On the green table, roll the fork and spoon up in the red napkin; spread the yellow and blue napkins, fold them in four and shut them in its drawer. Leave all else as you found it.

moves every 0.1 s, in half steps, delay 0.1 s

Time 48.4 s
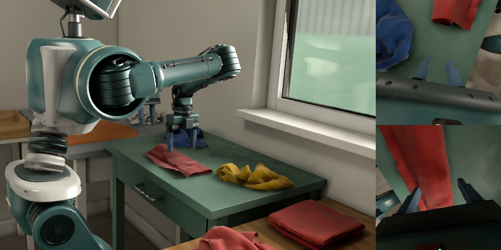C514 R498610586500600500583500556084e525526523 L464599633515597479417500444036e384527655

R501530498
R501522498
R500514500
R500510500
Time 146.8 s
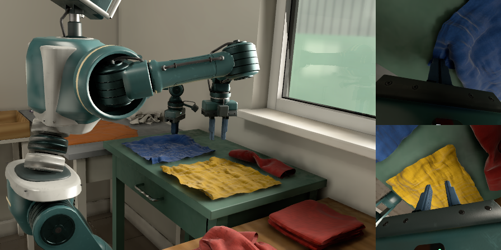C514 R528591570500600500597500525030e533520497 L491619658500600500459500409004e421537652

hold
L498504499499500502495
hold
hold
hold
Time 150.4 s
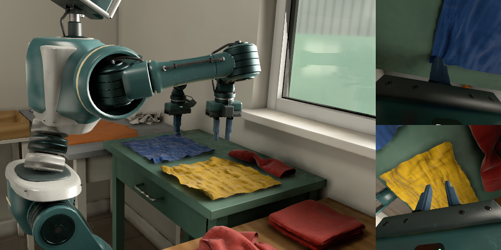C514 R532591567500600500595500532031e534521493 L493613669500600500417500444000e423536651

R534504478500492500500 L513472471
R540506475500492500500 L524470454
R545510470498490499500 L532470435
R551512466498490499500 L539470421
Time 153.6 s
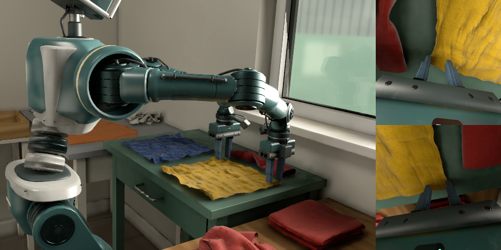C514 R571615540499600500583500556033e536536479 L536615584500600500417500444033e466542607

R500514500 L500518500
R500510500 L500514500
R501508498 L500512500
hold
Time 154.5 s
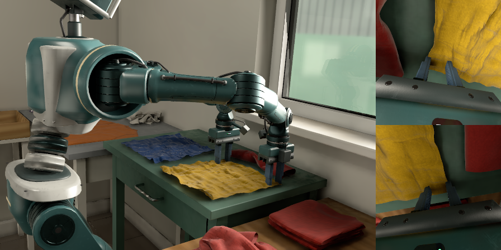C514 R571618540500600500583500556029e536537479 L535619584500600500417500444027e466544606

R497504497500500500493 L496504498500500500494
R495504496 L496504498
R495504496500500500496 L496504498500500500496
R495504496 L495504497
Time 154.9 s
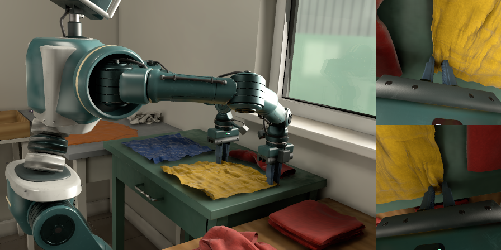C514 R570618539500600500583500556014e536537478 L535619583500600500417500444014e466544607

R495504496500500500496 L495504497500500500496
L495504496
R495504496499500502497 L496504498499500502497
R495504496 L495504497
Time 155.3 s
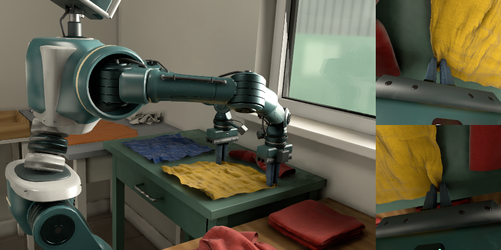C514 R570618539500600501583499556009e536537477 L534619583500600500417501444009e466543608

R495504496 L495504497500500500495
R495504496 L495504496
R495504496 L495504496
hold
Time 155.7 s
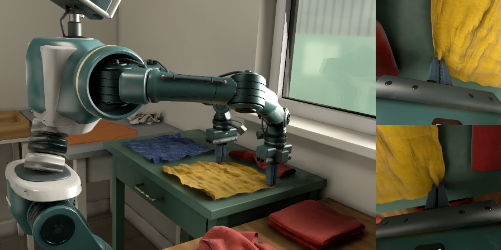C514 R569618538500600500583500556002e536537476 L533619582500600500417501444002e465543609

R496504498
hold
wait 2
R497494497500500500500 L496494498
R494484495501500498500 L493482497502500501500e499482506
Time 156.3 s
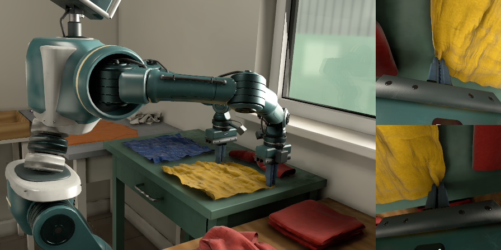C514 R569618538500600500583500556002e535536476 L533619582500600500417500444002e465543609

R490474493 L491472496503500499500e497474512
R488472492501500498500 L489470495502500496500e494474517
R488470492501500498500 L489472495502500496500e492474518
R484470492501500498500 L488472492e492474516
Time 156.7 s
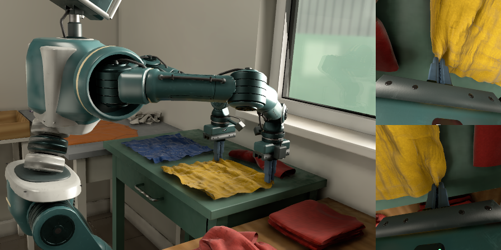C514 R567613537502600501583498556002e535533471 L531614581502600502417502444002e464537612

R481468489502500496500 L484468491502500496500e493470515
R479464488503500497500 L481464489503500495500
R476462485503500497500 L477466487504500495500
R472462485503500497500 L475464486504500495500
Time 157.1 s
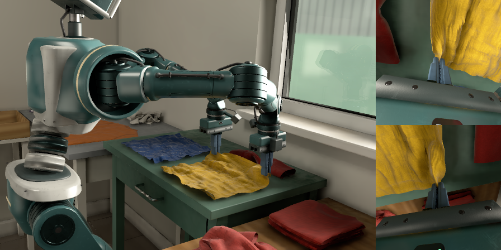C514 R562606534504600503583495556002e533530465 L527607579505600503417506444002e462531616

R468464483502500496500 L472468485504500495500
R465468480503500495500 L468472483503500495500
R460472477504500495500 L463476481505500494500
R453478472505500494500e479490451 L455480477506500492500
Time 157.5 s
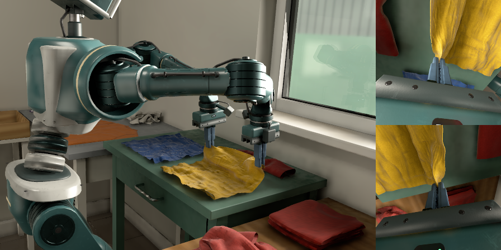C514 R556599530507600505582491556002e530527456 L521601576509599506418511444002e459525619

R448484469505500494500 L452484476506500492500
R447488471505500494500 L452490476506500492500e489468506
R451498473505500494500 L456498475506500492500
R455508473503500493500 L460506477506500492500
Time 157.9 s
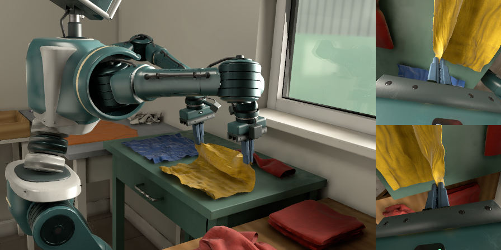C514 R545595524513599509582485556002e525527445 L511597571516598511419519445002e457519621

R457516474503500495500 L463516481506500492500
R460522477504500495500 L466522482505500494500
R465526480504500495500 L468524483505500494500
R469526481504500495500 L472524485505500494500
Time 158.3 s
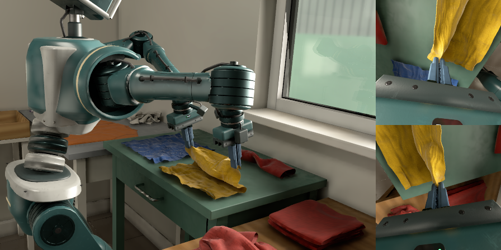C514 R536599519517598512581479555002e521531438 L503601567521597515420526446002e458518619

R471524482503500495500 L474522486505500494500
R474524486 L475522486
R475524486501500498500 L477522487502500496500
R477524487 L480522491
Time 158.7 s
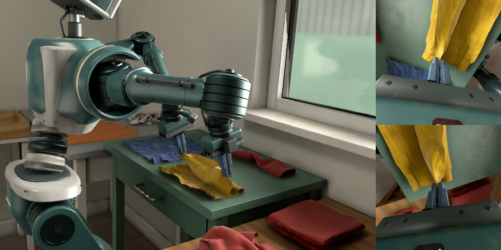C514 R531604516520597514580476555002e519533435 L498605564525595517421530447002e460520617

R478524485501500498500 L481522489501500498500
R480526486 L481522489503500499500
R481526489501500498500 L482522492503500497500e510504483
R483526490501500498500 L485522493
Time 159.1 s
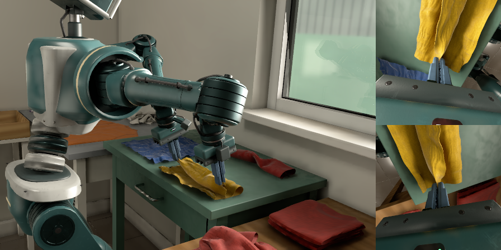C514 R526609513521597514580474555002e517535433 L494610562526595519421532447002e461522615

R486526491503500499500 L489522495502500496500
R490524493503500499500 L491522496
R494516495501500498500 L495514497
R498506499
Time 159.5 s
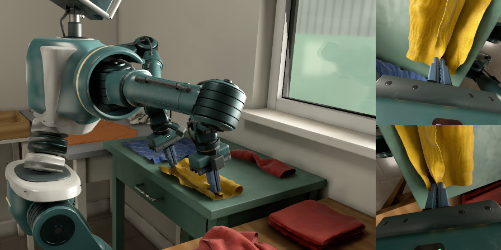C514 R524614511522596515580473554002e516537432 L491615561528594519422534447002e463524613

hold
hold
hold
R502500501500500500522 L498500499500500500522
R502502501 L496502498
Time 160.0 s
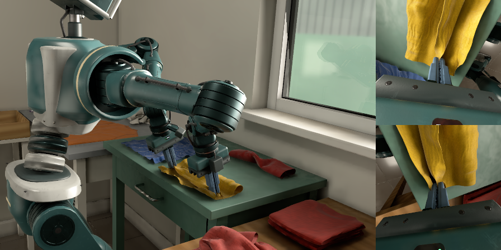C514 R524615511523596515579473554002e516537432 L491615561528594519422534447002e463524613

hold
R500500500499500502500
R496494498495500506500 L497494497498500504500
R495486496491500514500 L495486496496500505500
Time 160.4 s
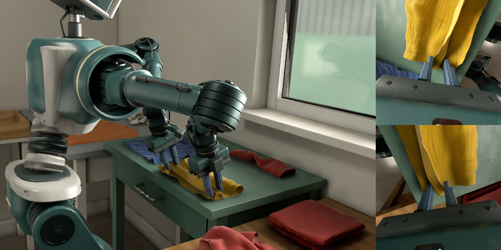C514 R524615511522596515580473554024e516537432 L491615560528594519422534447024e463524613

R494478493488500516500 L494476495495500506500
R494470493488500516500 L490470493494500508500
R494468493488500516500 L489468495494500508500
R495468496490500517509 L490468498494500508509
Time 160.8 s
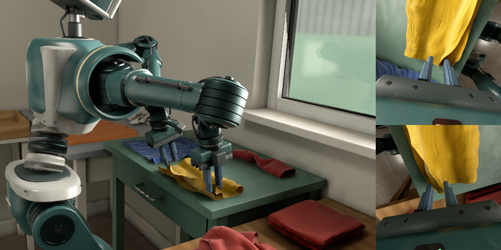C514 R522610510511599507582487556024e518535434 L489610559523596516420527446024e461521616

R497470507 L492470507494500508500
R498470523 L496470522494500508500
R497470545 L497470545495500506500
R497468565e542470570 L497470565497500507500
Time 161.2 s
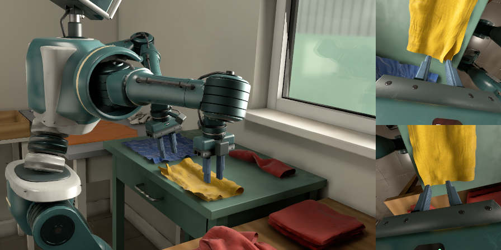C514 R522603512505600503582494556033e521532439 L488603562517598512419521445033e455518623

R495470582 L496470580496500509500
R497470593 L496470591494500508500
R496476599 L496474599495500506500e423488566
R495478601 L497478602495500506500e426492556
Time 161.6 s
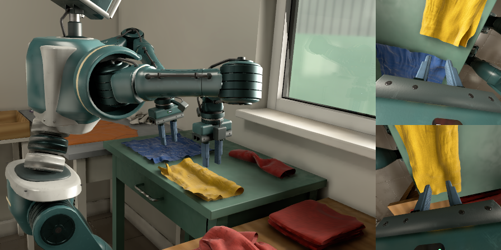C514 R521597530505600503582494556033e531526458 L487597579512599508418514445033e441515637

R497484598 L499484598497500507500e432500548
R501490593 L498490594497500507500e440506539
R501496589503500503500 L500496590497500505500
R501500589506500507500 L501500589497500505500
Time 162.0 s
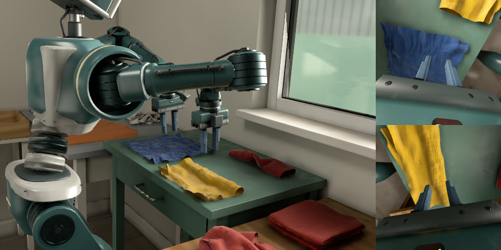C514 R520594550504600503582495556033e535524479 L487594600507600505417509444033e428516646

R503504589507500508500 L501504589
R506504591508500506500 L502506591498500504500
R506506591508500506500e494510574 L504506592
R506506593507500508500e491510573 L504506592498500504500
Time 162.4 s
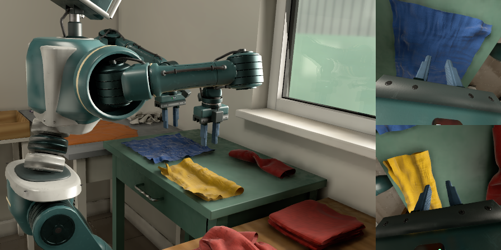C514 R521595566500600507583497556033e535526490 L487595616505600504417506444033e421519649

R506510591507500508500 L504508592498500504500
R507510589508500506500 L505510590498500504500e486512507
R509510586508500506500 L506510587498500504500e491512505
R507510580508500506500 L506510582e497510503
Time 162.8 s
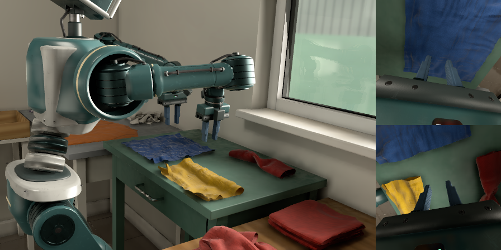C514 R522597588493599512583499556033e531530509 L489597638502600502417502444033e416522652

R506514573508500506500 L505512575499498502500
R506514569506500505500 L505514571499498502500
R505516560505500504500 L506516562499500502500
R505520555505500503500 L506520558
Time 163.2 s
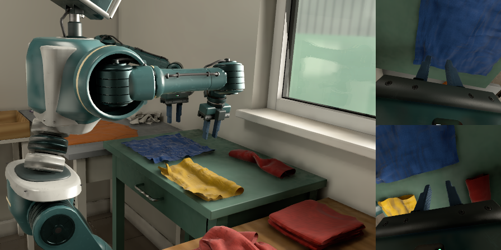C514 R523599602489598516583500556033e528534518 L490599651500600501417501444033e416525652

R506526549504500502500 L509526553
R506532545504500502500 L508532550
R506536540 L508536545
R504536535 L507534538
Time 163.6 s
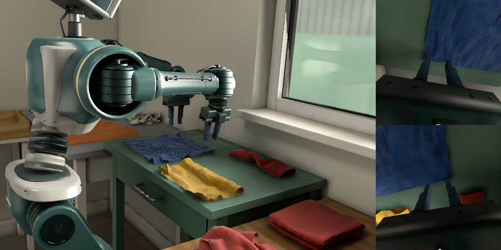C514 R524605613487597519583501556033e520541530 L491605664499600500417500444033e420531651

R502524521502500501500 L505522522
L502508510
hold
hold
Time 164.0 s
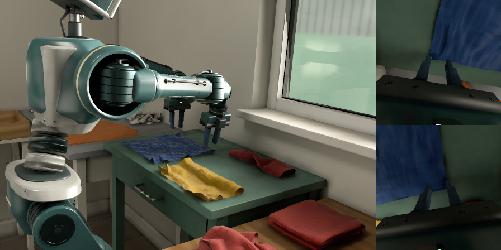C514 R525609617486597520583501556033e517544533 L492609668500600500417500444033e422533651

R498514504 L501518498
R496528505 L503536497e509510495
R496534505 L503540497
R498528504 L503532499
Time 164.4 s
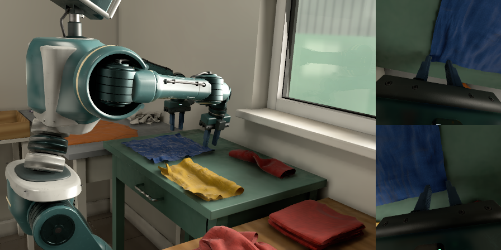C514 R524612617486597520583501556033e516545534 L492613668500600500417500444033e423534651

R497522501 L500524500
R498516499 L500520500
R500512500 L500514500
R502508501 L501510498
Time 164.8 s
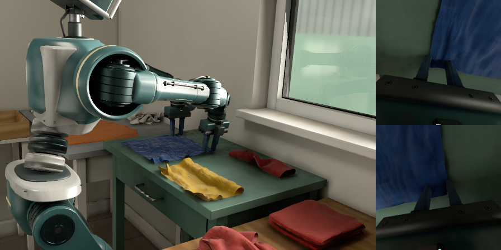C514 R524617618486597520583500556033e515548535 L493619668500600500417500444033e424537650

R500504500
L500504500
hold
hold
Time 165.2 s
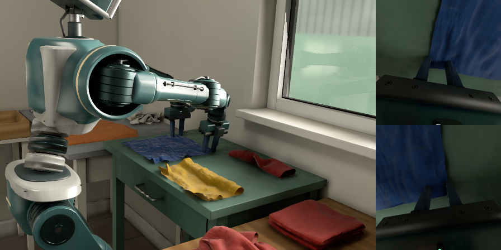C514 R524617618486597520583500556033e515548535 L493619668500600500417500444033e425537650

R498504499500500500493 L498504499500500500494
R496504498500500500490 L497504497500500500490
R495504496 L495504497
R495504496500500500494 L495504497500500500494
R495504496 L493504497
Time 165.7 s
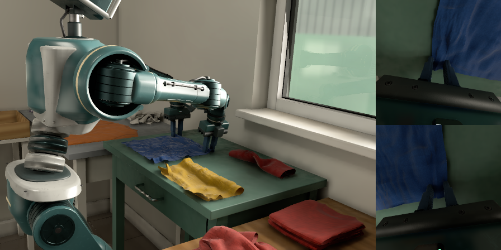C514 R523617617486597520583500556019e516548534 L492619667500600500417500444018e424537650

R497504497500500500496 L495504497500500500496
R495504496 L495504497
R495504496498500499496 L495504497499500502496
R494504495 L493504497
